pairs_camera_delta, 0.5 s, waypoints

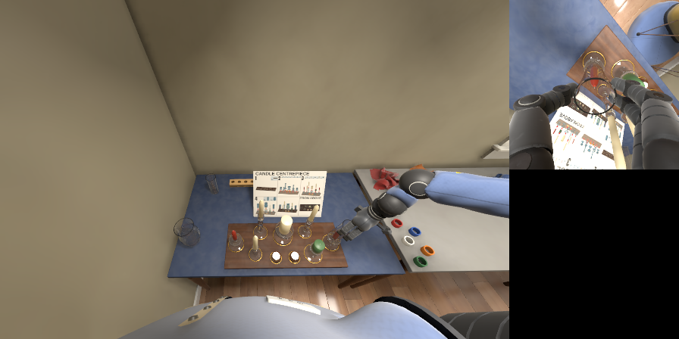R 428 266 772, -10 59 80, -77 46 -43, 55, tips 0 -39 176, 15 38 178, -15 40 178. Base. Camera 985, -1 -68 -73

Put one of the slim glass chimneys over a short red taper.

position x=+5 y=+14 z=+6 rotation rx=+0.4 ry=+0.3 rz=+0.4 grip=-15 thumb thumb_x=+0 thumb_y=+15 thumb_z=-3 index index_x=+0 index_y=-11 index_z=-2 middle middle_x=+0 middle_y=-12 middle_z=-2 | base forward=+0 left=+0 turn_left=+0.0
